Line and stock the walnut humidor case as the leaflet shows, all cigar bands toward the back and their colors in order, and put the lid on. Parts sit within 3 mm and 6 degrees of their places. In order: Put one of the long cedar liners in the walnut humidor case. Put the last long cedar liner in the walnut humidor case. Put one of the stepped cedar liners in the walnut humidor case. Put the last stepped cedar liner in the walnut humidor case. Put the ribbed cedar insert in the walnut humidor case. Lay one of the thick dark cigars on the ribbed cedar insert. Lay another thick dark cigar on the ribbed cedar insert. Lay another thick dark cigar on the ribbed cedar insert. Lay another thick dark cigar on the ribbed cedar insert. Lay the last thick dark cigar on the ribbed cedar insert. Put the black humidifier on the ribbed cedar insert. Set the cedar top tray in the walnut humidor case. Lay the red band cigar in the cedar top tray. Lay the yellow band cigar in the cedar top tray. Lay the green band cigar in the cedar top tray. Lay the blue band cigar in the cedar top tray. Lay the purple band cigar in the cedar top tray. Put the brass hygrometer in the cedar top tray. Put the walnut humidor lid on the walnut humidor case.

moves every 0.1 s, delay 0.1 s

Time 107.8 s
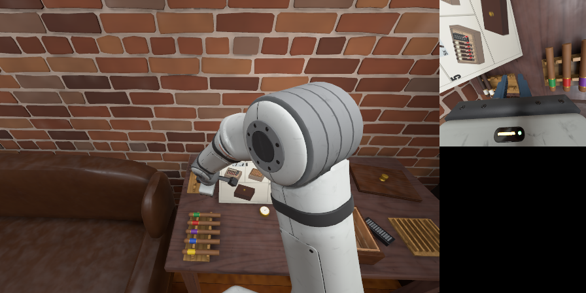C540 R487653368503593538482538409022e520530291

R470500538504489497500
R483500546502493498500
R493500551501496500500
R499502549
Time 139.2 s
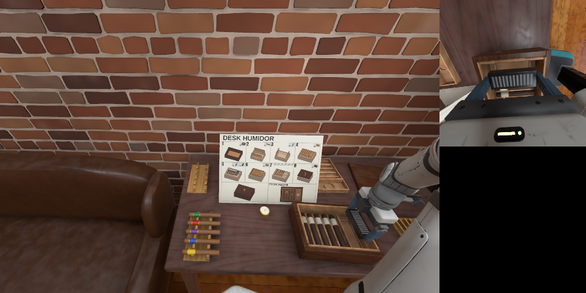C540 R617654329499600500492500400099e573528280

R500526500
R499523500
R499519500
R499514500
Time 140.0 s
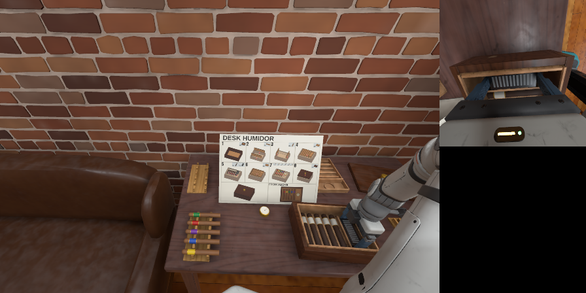C540 R616670329499600500492500400099e581534289

R500501500
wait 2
R500501500500499500510
R500501500500499500504
hold
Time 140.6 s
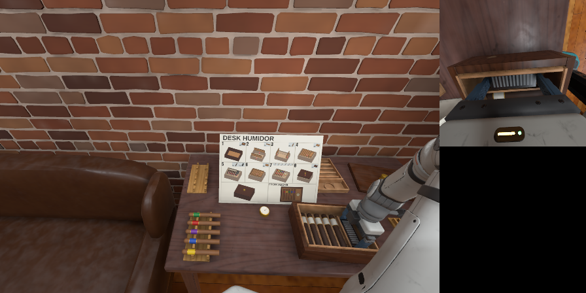C540 R616670329500600500493500400101e582535289

hold
hold
hold
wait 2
R500490500
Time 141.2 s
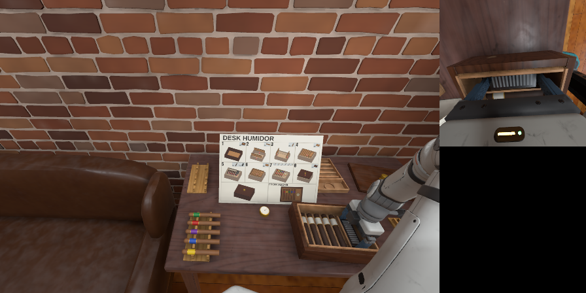C540 R616670329500600500493500400103e582535289

R500478500
R500466500
R500459500
R500461500
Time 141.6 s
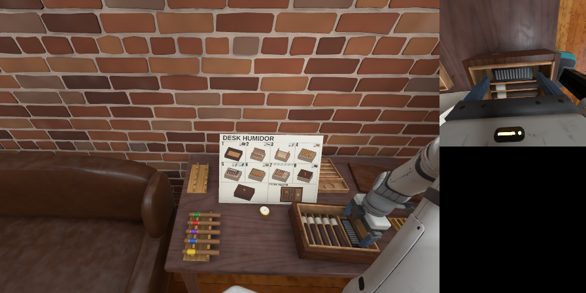C540 R616659329500600500493500400103e577531285

R500468500
R500479500
R500488500
R500495500
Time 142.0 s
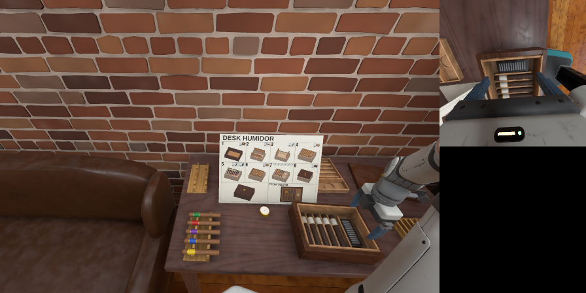C540 R616647329500600500493500400103e571526278

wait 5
B500500499
B500500497
B500500494
B500500491
B500500488
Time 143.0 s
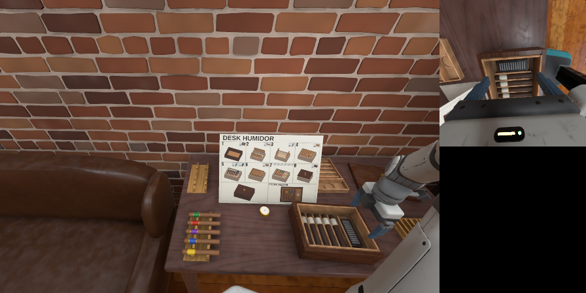C540 R616647329500600500493500400103e570526277

B500500486
B500499484
B500499482
B500499480
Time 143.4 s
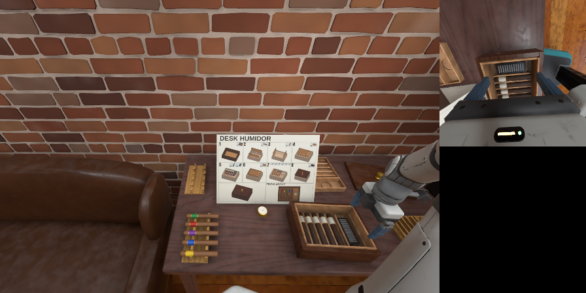C540 R616647329500600500493500400103e570526277

B500499478
R501500500 B500499476
B500498475
B500498474
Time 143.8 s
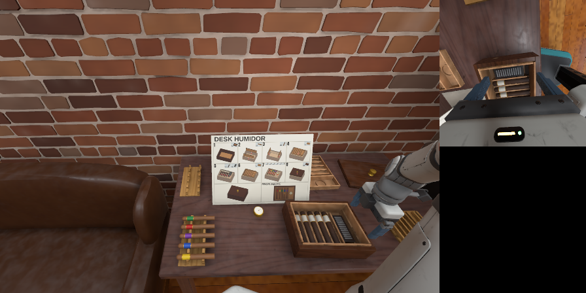C540 R616647329500600500493500400103e570526277

B500498473
B500497473
B500497471
B500497471
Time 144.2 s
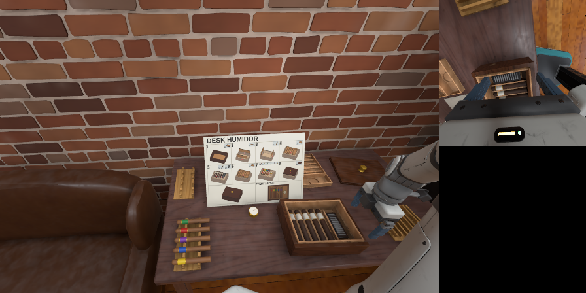C540 R617647329499600500493500400103e570526277

B500496472
B500496472
R500500500500501500500 B500496473
B501495473
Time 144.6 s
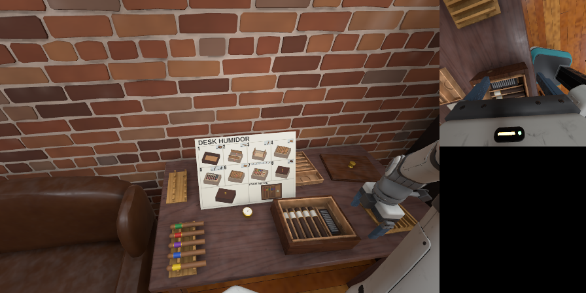C540 R617647329499600500493500400103e570526277

B501495474
B500495474
B501495475
B502494476
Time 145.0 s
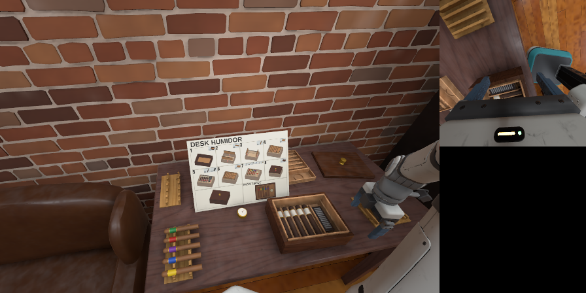C540 R616647329499600500492500400103e570526277

B502494479
B502494481
B502494482
B502494484
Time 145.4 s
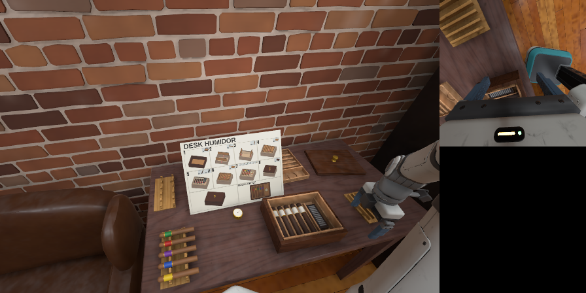C540 R617646329500600500492500400103e570526277

R499500500 B502493486
B502493489
B502493491
hold
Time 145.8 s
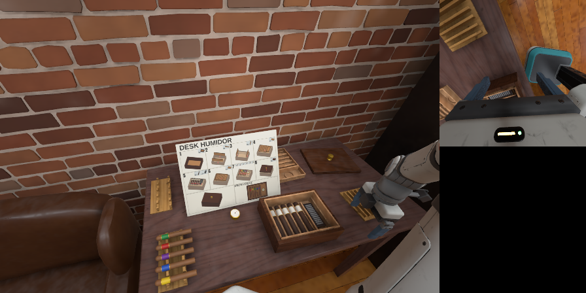C540 R616646329499600500492500400103e570526277

hold
hold
hold
hold
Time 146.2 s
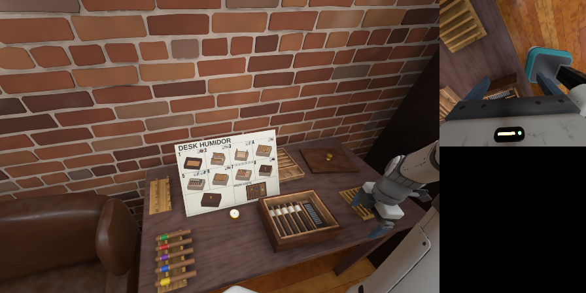C540 R616646329500600500492500400103e570526277

B500500500
hold
hold
hold
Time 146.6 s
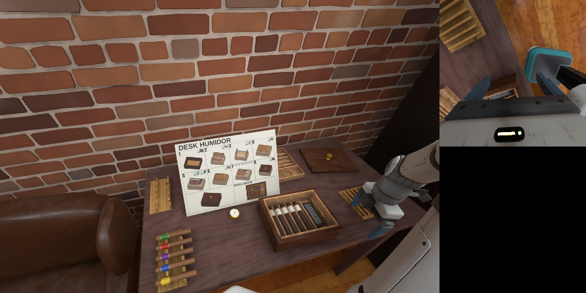C540 R616646329500600500492500400103e570526277

hold
hold
hold
hold
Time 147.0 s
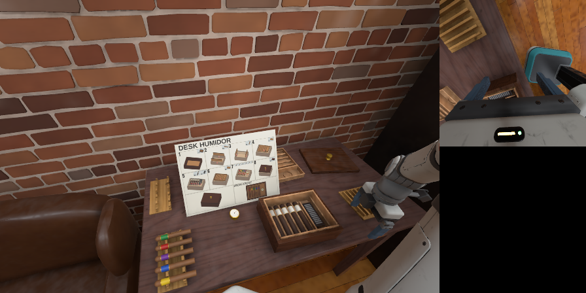C540 R616646329500600500492500400103e570526277

hold
hold
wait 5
B497500500
B488500500
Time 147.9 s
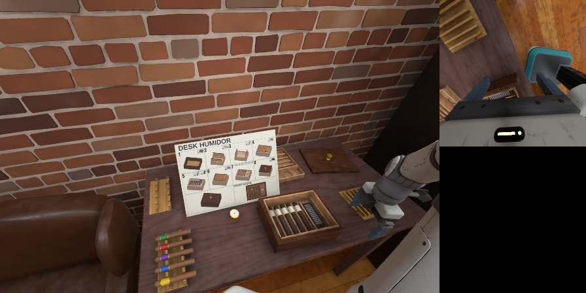C540 R616646329500600500492500400103e570526277

B477500500
B470500499
B471501498
B480501498
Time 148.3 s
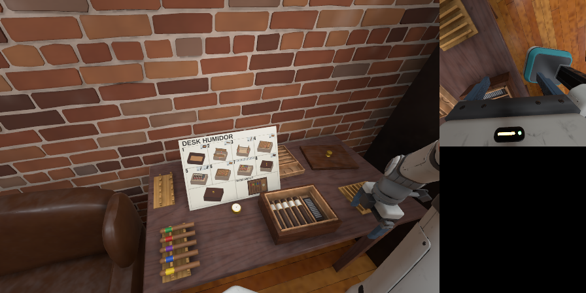C540 R616646329500600500492500400103e570526277

B491501496
B497501490
B499501480
B500500469
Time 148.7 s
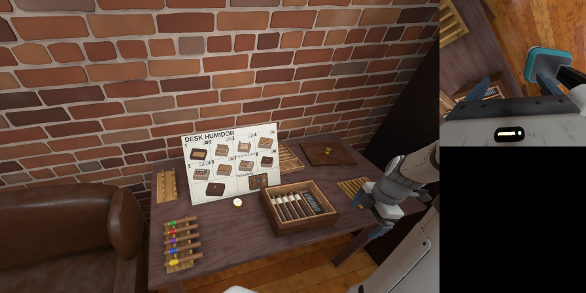C540 R616647329500600500492500400103e570526277

R501500499 B501500457
B501500444
B500499433
B500499421
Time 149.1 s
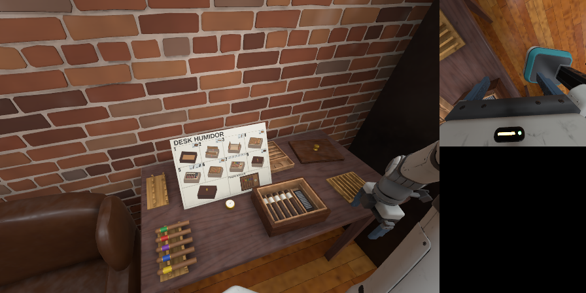C540 R616647328499600500492500400103e570526277

R501500499 B501497412
B501497401
B500497393
B500495389
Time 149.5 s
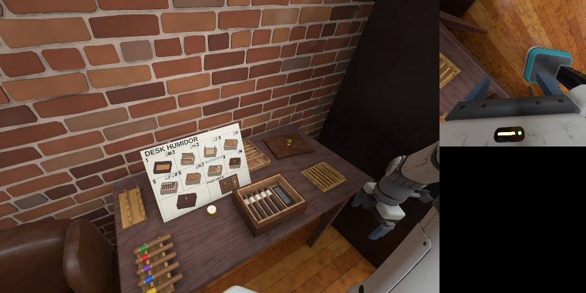C540 R617647328499600500492500400103e570526277

R501500500500501500500 B500494388
B500493386
B501490388
R502502501 B500490391
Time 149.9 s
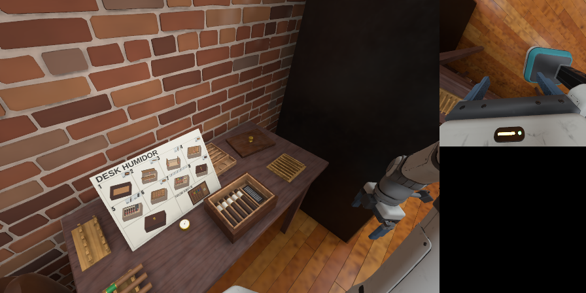C540 R617646328500600501491501400103e571526277

B500490391
B504485406
B501487422
R496499500 B498489429
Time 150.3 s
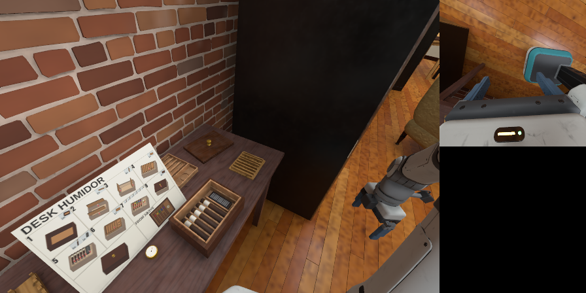C540 R616647328499600501491500400103e569526276

B498485439
B496484444
R498499500500499500500 B495485449
B497482460
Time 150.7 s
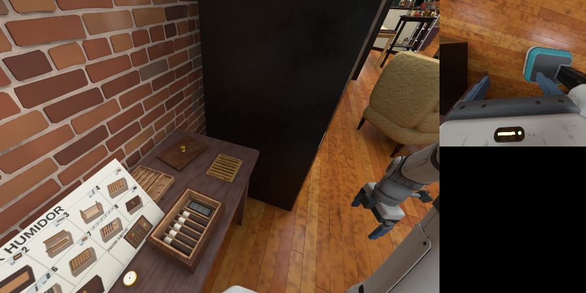C540 R616647328499600500491500400103e570526276

B497482470
R499501501
B500481488
B507481491
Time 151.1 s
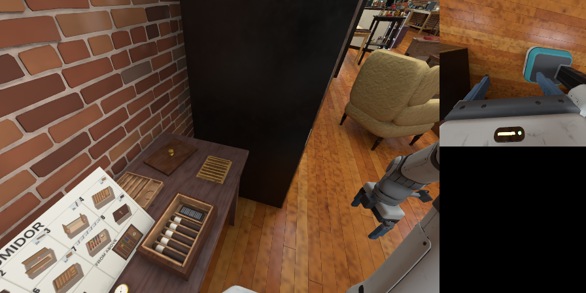C540 R617646329499600501492500400103e571526277

B514482498
B521482509
R499500501 B527483515
B532484517
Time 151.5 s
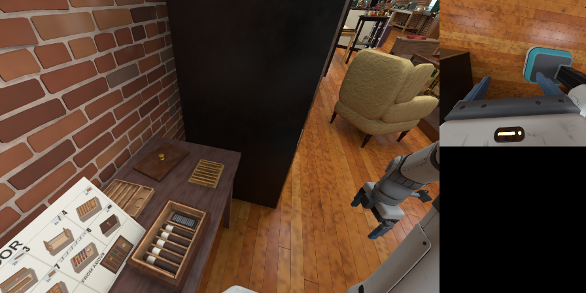C540 R617646329499600501492501400103e570526277

B537484517
B541485518
B545485518
B549486518
